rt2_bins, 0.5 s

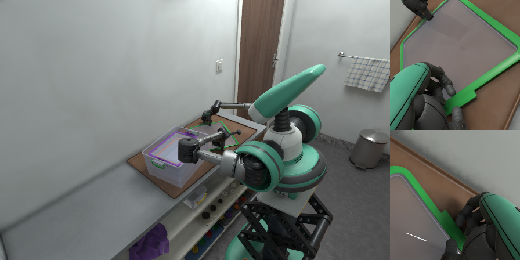R 743 -272 2, -1 1 -100, 99 -14 -1, 12, tips 19 27 107, 18 64 108, 6 44 68, -10 40 60, -21 39 54. L 467 -94 2, -1 -1 -100, -84 54 0, 8, tips 18 -30 106, 19 -64 108, 7 -44 69, -10 -40 61, -20 -39 55. Base. Camera -220 787 866, 61 -59 -54, -72 -69 -6

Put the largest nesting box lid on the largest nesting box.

0 128 128 150 128 128 128 255 128 128 128 128 128 128 128 128 125 128 129 127 128 129 127 128 127 149 128 128 128 255 128 128 128 128 128 128 128 128 124 128 127 125 127 127 126 128 128 128
